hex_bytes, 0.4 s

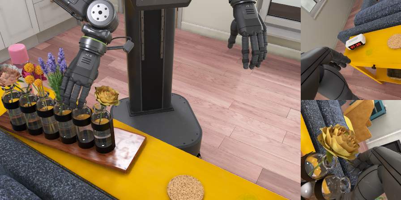R -165 442 566, -30 96 0, -15 -5 -99, 43, tips 12 11 105, 18 67 105, 3 67 105, -10 68 102, -23 69 92. L 215 358 638, 0 100 0, -21 0 98, 81, tips 13 10 103, 18 -89 104, 3 -90 105, -11 -90 102, -24 -88 86. Camera 608, 0 62 79, 100 0 0

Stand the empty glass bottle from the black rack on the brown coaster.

7F87F588D800800800761800800800800800800800800800800800800800800800800800800800800800000800800800800800800800800800800800800800800800
